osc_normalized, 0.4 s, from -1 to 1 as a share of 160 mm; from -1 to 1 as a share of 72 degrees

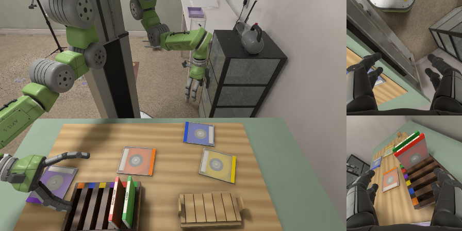R 396 -507 140, 68 56 -47, 36 -82 -45, 126, tips 18 -72 146, 18 72 146, -18 72 147, -18 -72 147. L 424 118 85, 10 1 -99, 0 100 1, 100, tips 18 59 147, 18 -58 147, -18 -59 147, -18 59 147. Base. Camera 729 -508 662, -39 54 -75, 79 61 4

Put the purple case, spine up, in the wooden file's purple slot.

[-0.259, -0.149, -0.081, 0.004, 0.323, -0.168, -1.00, 0.000, 0.000, 0.000, 0.000, 0.000, 0.000, 0.000, 0.000, 0.000, 0.000, 0.000, 0.000, -0.001, 0.003, 0.000, 0.000, 0.000, 0.000, -0.60, 0.000, 0.000, 0.000, 0.000, 0.000, 0.000, 0.000, 0.000, 0.000, 0.000, 0.000, 0.000, 0.000, 0.000, 0.000]
